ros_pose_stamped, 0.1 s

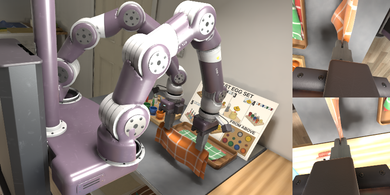R 404 -222 966, 0 1 -100, 100 1 0, 2. L 404 -56 966, 0 0 -100, -100 -1 0, 2. Base. Camera -264 -609 1474, 62 66 -42, 76 -64 11
right_pose: {position: {x: 0.4038, y: -0.2219, z: 0.9659}, orientation: {x: -0.704, y: -0.710, z: -0.002, w: 0.002}}
right_gripper: {position: 0.0021}
left_pose: {position: {x: 0.4037, y: -0.0555, z: 0.9660}, orientation: {x: -0.710, y: 0.704, z: 0.000, w: 0.003}}
left_gripper: {position: 0.0020}
base: {forward: 0.0000, left: 0.0000, turn_left: 0.000}

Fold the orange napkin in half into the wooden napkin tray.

right_pose: {position: {x: 0.4247, y: -0.2135, z: 0.9738}, orientation: {x: -0.704, y: -0.710, z: -0.015, w: -0.014}}
right_gripper: {position: 0.0041}
left_pose: {position: {x: 0.4246, y: -0.0471, z: 0.9741}, orientation: {x: -0.710, y: 0.704, z: -0.017, w: 0.017}}
left_gripper: {position: 0.0000}
